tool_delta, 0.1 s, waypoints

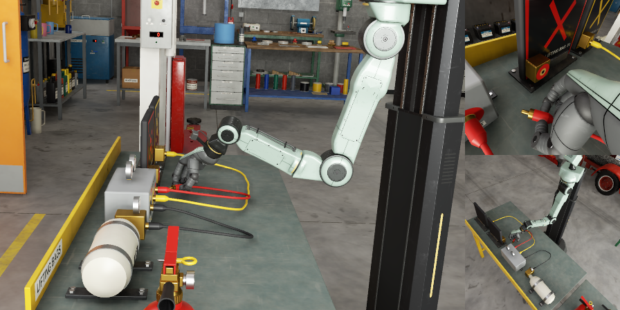R -141 608 1861, -34 89 -29, -46 11 88, 4, tips 22 38 128, 26 70 130, 8 52 82, -14 48 73. Base. Camera 632, 1 25 97, 100 -5 0

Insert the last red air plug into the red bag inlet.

R503506490505500513496t501507497i500492496m500500497r500501498 B500500500
